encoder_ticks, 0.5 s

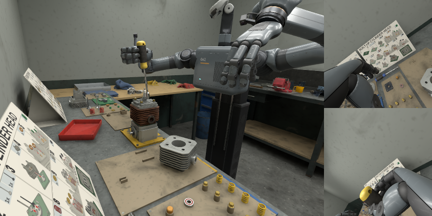R joints 40 67 -31 124 85 -17 94, 576 -32 380, -9 100 4, 99 9 -10, 25, tips 18 24 124, 25 65 125, 6 65 124, -14 63 120. L joints 24 103 -4 118 90 -70 36, 540 371 326, 0 0 -100, -100 0 0, 96, tips 17 13 122, 29 -106 123, 6 -107 125, -18 -107 121. Torso joints 670. Base. Camera 976 585 379, -62 -73 -29, -77 64 4
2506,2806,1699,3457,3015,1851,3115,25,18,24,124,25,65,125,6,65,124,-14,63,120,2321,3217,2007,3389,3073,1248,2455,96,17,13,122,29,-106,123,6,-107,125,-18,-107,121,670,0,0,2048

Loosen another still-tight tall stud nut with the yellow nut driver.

2333,2663,1802,3559,2513,1679,3530,10,24,71,101,23,37,113,6,53,120,-14,57,118,2320,3216,2007,3389,3072,1249,2456,96,17,13,122,29,-106,123,6,-107,125,-18,-107,121,671,0,0,2048
